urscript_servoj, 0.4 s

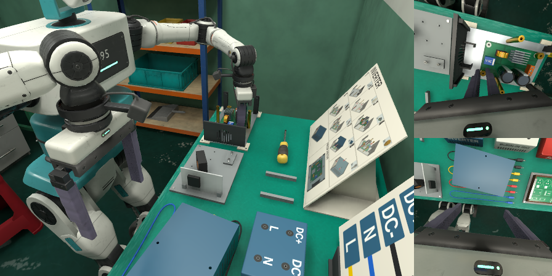R joints 122 65 -102 122 -70 97 -123, 356 -277 208, 0 0 -100, 0 -100 0, 128. L joints 75 61 -80 109 -98 89 -110, 430 294 38, 0 0 -100, -39 92 0, 17. Torso joints 322. Base. Camera 647 -531 579, -32 76 -57, 93 37 -3
servoj([2.1238, 1.1390, -1.7784, 2.1292, -1.2193, 1.7008, -2.1517]) # right
rq_move(0) # right
servoj([1.3009, 1.0591, -1.3975, 1.8983, -1.7117, 1.5548, -1.9136]) # left
rq_move(221) # left
set_torso([0.322])
set_base([0.000, 0.000, 0.0000])

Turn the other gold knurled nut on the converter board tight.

servoj([1.3176, 1.0639, -1.4178, 1.8996, -1.7038, 1.5430, -2.6881]) # left
rq_move(237) # left
